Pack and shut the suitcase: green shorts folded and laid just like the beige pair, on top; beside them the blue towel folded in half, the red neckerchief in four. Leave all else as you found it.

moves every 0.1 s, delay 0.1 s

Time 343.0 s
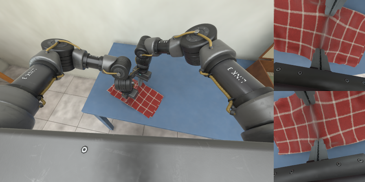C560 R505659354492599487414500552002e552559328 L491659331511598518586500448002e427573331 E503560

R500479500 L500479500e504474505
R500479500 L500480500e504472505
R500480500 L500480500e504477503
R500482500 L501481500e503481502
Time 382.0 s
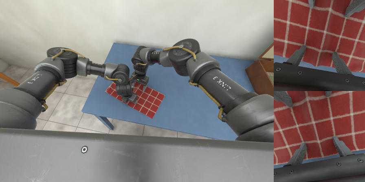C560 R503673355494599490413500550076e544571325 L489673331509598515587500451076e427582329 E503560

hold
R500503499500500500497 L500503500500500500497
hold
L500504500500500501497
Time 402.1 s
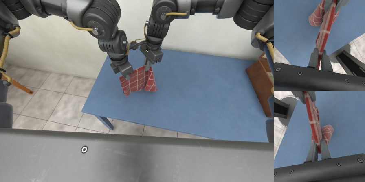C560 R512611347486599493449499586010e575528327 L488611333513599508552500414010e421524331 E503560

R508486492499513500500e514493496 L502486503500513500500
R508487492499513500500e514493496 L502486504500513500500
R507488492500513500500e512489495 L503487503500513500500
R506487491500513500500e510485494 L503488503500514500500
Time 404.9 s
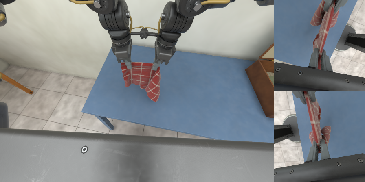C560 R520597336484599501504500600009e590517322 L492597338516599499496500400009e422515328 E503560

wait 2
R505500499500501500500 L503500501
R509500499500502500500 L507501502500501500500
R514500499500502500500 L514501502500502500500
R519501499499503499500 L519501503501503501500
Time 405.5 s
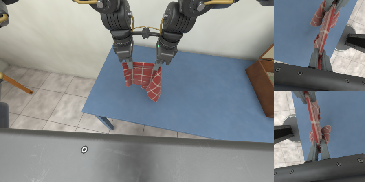C560 R523597336484599501507500600008e593518321 L495597338516599499494499400009e425515328 E503560

R523501499499504499500 L522501504501503501500
R525502499500504500500 L525501504500504500500
R525502498500504500500e522499490 L525502503500504500500
R525502498500504499500e520493489 L525502502500505500500
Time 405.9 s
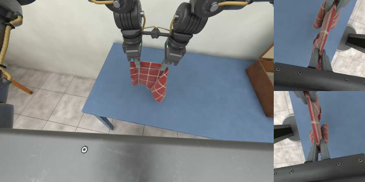C560 R532598336484599502512500599008e601518318 L505598340515599498488500401008e435515329 E503560

R524501498500504499500e517490488 L524502502501504500500
R523502499500504500500e518495489 L523503501501504500500
R524506498e520502490 L524507500
R526510498500501500500e520507491 L526510500
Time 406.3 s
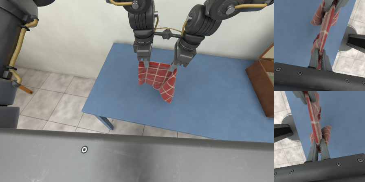C560 R542599335485599503518500598008e609516314 L515599341515599498483500402008e446516329 E503560

R527515499 L526515499
R524517499 L524518499
R518517499 L517518499
R510517499 L510518500
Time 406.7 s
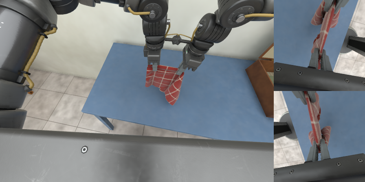C560 R551605335484599502518500598008e616521311 L524606340515599498483500402008e455521329 E503560

R500516500 L499517501e501508502
R491516502 L490517502
R482516503 L481516503
R477516504 L476517504
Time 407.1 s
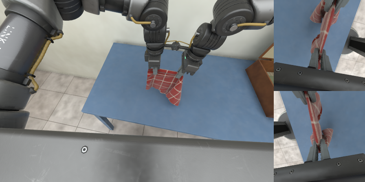C560 R550611336485599503518500598008e616524313 L523611341515599498483500402008e455524330 E503560

R474515505 L473515505
R474515505 L473515505
R475514504e474507514 L474514504
R477513504 L476513504
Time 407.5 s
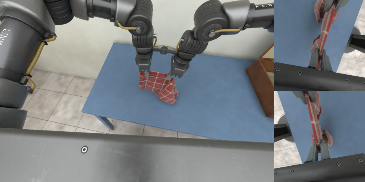C560 R540618337485599502518500598008e607529319 L513618342515599498483500401008e447528332 E503560

R477512504 L476513504
R477512504 L476512505
R477512505 L476512505
R477511505 L476511504
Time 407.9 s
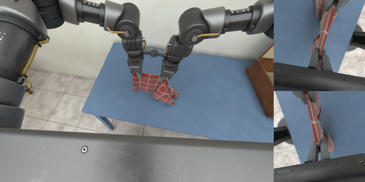C560 R530623339485599502518500598008e597533323 L503623344515599498483500401008e438531333 E503560

R477511504 L476511504
R477510504 L476511504e480505500
R477511504 L476511504e481502499
R477511505 L476511505
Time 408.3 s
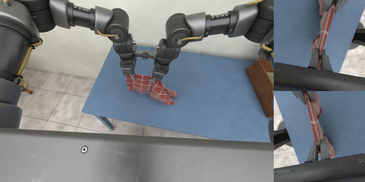C560 R521628341485599502518500598008e588537327 L494628346515599498483500401008e430534334 E503560

R477511505 L476511505
R477510504 L476511505
R477510504e476506504 L476510504
R477511504e474506503 L476510504
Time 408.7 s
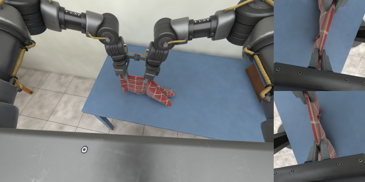C560 R512632342485599502518500598008e579540329 L484632347515599498483500401008e422536333 E503560

R476511504 L475511505500500500500
R476511504 L476511505
R476509505 L476510505
R477509505 L476509505
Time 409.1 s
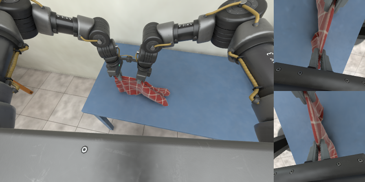C560 R502637344485599502518500598008e568543330 L475637349515599498483500402008e414539332 E503560

R477509505 L475509505
R477509504 L475508504
R476508505 L475508504
R476508504 L475507505e483501494
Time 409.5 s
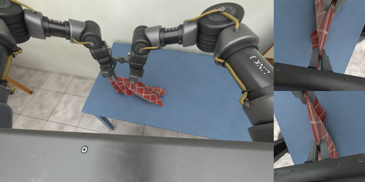C560 R491641346485599502518500598008e556548329 L464641351515599498483500401008e405542329 E503560

R478506504 L477507505e486500495
R481505504 L480505504
R486503503 L485503503
R490503501 L489503502
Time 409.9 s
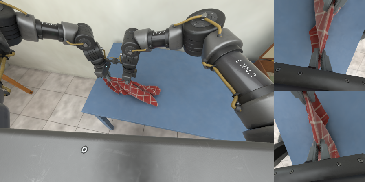C560 R483643348485599502518500598008e548550328 L456643352515599498483500401008e401542328 E503560

R495501501
L498500501
hold
hold
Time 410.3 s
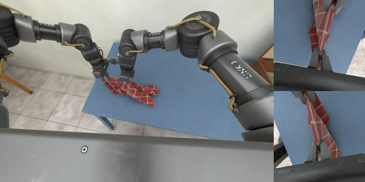C560 R481644348485599503518500598008e545551327 L454644353515599498483500402008e399543327 E503560

R501499500500499500528
R502498500500498499531
R504493500500496498500
R504488499500494498521 L501499500500500500495
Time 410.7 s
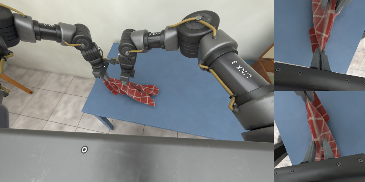C560 R482643348486599502515500599035e545550327 L454644353515599498483500401002e398543327 E503560

R507482498500493497500
R509479498500491496500 L501499500
R510481498500489496500
R510488498500488497500
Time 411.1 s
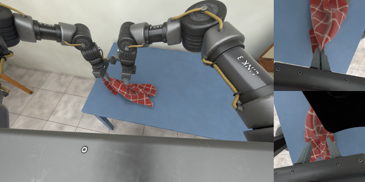C560 R485636347490600501503499600042e545543327 L454644353515599498483500401002e399543327 E503560

R510495498500486498500
R510498498500484499503
R509500498500482499500
R509500498501482499500
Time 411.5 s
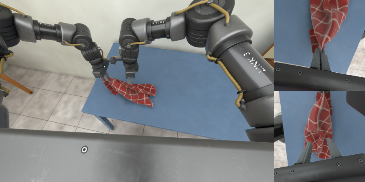C560 R489634346492600499484499599042e547541328 L454644353515599498483500401002e399543327 E503560

R508500498501482499500
R509500499501482498500
R509500498500482498500
R509500498501482499500
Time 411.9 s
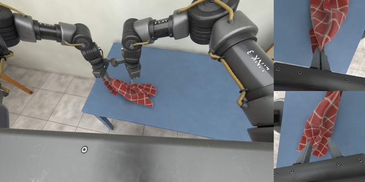C560 R492635346495600499459499591045e548539328 L454644353515599498483500401002e399543327 E503560

R510500499501482499500
R509500498501482499500
R509500498501482499500
R509501498501482499500
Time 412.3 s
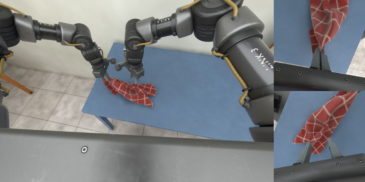C560 R496635345496600499437499578045e550536328 L454644353515599498483500401002e399543327 E503560

R509501499500482499500
R509501499500482499500e501492499
R510501498501481498500e502491499
R509501497501482499500e501492499
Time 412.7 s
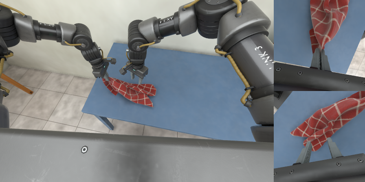C560 R500635345498600499419499559045e551534328 L454644353515599498483500401002e399543327 E503560

R509501498501484499500
R508501499500486499500
R506501499500489499500
R504501499500492500500
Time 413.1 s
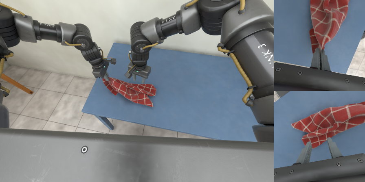C560 R503636344500600500407500538045e552531327 L454644353515599498483500401002e399543327 E503560

hold
hold
hold
R502501500500497499500
R504502499500494499500
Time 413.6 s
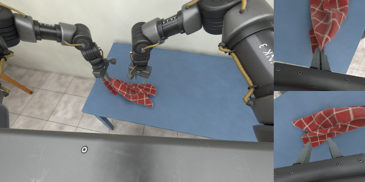C560 R504636344500600500406500535045e552531327 L454644353515599498483500401002e399543327 E503560

R507503498500491500500
R510504497500488501500
R513506497500485500500
R514506497500482500500
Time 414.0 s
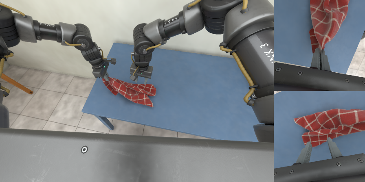C560 R507637343500600500403500523045e554531327 L454644353515599498483500401002e399543327 E503560

R513506497500481500500
R512506497500481500500
R512507498500482500500e512506502
R512506498500482500500e512507502
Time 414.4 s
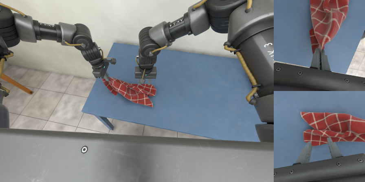C560 R512640342500600500400500497045e557530328 L454644353515599498483500401002e399543327 E503560

R511506498500482500500
R510506498500482500500e508504501
R508506498500482500500e511509502
R507506498500481500500
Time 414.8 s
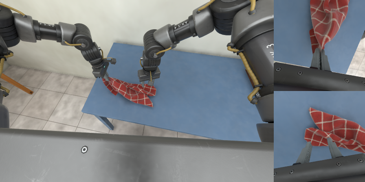C560 R516642342500600500404500472045e561532328 L454644353515599498483500401002e399543327 E503560

R506505499500481500500
R506506499500481500500e503503500
R503505499500482500500e506508501
R503505500500482500500
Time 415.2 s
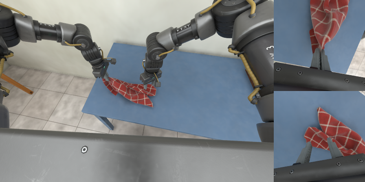C560 R519645341500600500415500447045e564534329 L454644353515599498483500401002e399543327 E503560

R502505501500482500500
R502506501500482500500e502506501
R500505500500482500500e503508501
R501504500500482500500e503507501
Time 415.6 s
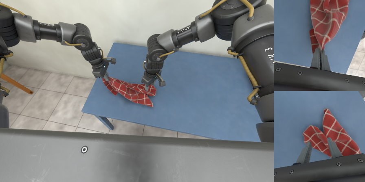C560 R520648341500600500434500425045e565538329 L454644353515599498483500401002e399543327 E503560

R502505500500482500500e499503500
R501504501500481500500e498500500
R501504500500481500500e499503500
R500503500500482500500e504507501
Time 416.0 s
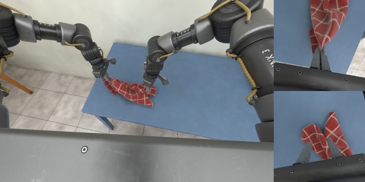C560 R520649342500600500456500410045e565539329 L454644353515599498483500401002e399542327 E503560

R501504500500484500500
R501503501500486500500
R500503500500489500500
R500501500500492500500
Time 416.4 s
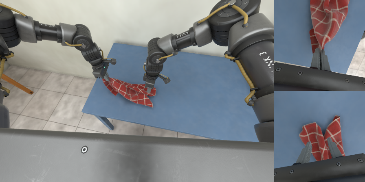C560 R520651342500600500475500403045e565542330 L454645353515599498483500401002e399543327 E503560

hold
R500500500
R500500500500500500500
hold
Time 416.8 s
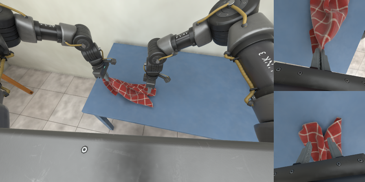C560 R520652342500600500482500402045e565541330 L454645353515599498483500401002e399543327 E503560

R500500499500500500496
R498502498501499500500
R496503496501499500489
R493506494501498500500
R491508493501497500491
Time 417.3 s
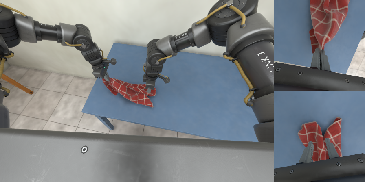C560 R519653341501600501483501401034e564542330 L454645353515599498483500401002e399543327 E503560

R490510492501496500500
R490512491502496500491e495514501
R490513491502496500500e497521501
R492514493502496500493e498522500
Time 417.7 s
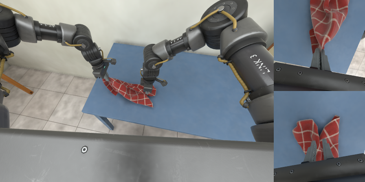C560 R516657337500600503489503401016e561548330 L454644353515599498483500401002e399543327 E503560

R494514495501495500500e496519500
R495514496501495500493
R496515497502496500500
R498515499e499515499
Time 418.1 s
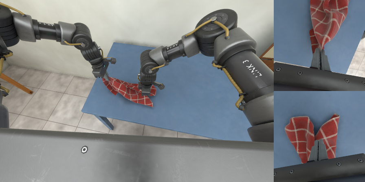C560 R513661336500600504495504400000e560552330 L454643353515599498483500401002e398542327 E503560

R500516499501499500500e504522498
R501516500e503520498
R501516500501500500500e500515498
R500514500e499513498
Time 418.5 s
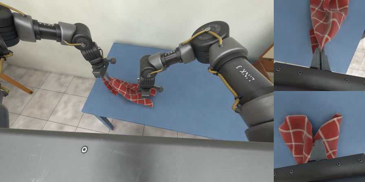C560 R513669335500600506497506400000e560561329 L454644353515599498483500401002e398543327 E503560

R499510500501500500500e500510498
R500507500e499506499
hold
R501501500
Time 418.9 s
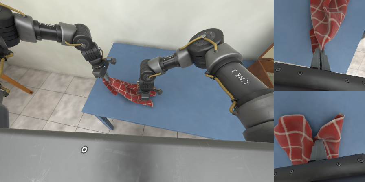C560 R513673335500600507497507400000e559564328 L454644353515599498483500401002e399543327 E503560

hold
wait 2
R500500500500500500510
R500500502500500500513
R500500503
